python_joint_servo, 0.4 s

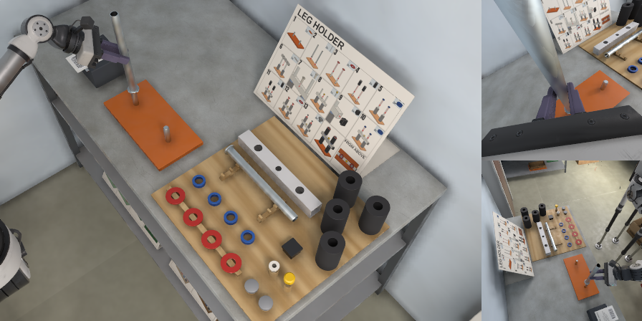R joints -88 78 70 77 68 66 48, 776 385 1003, 72 -41 -57, -49 -87 0, 22. Torso joints 627. Camera 324 -583 2039, 37 41 -83, 74 -67 0
arm.servo_j([-1.529, 1.355, 1.225, 1.346, 1.183, 1.152, 0.833])
arm.gripper.move(0.022)
torso.move(0.627)

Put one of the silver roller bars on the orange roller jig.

arm.servo_j([-1.509, 1.347, 1.223, 1.297, 1.181, 1.156, 0.870])
arm.gripper.move(0.011)
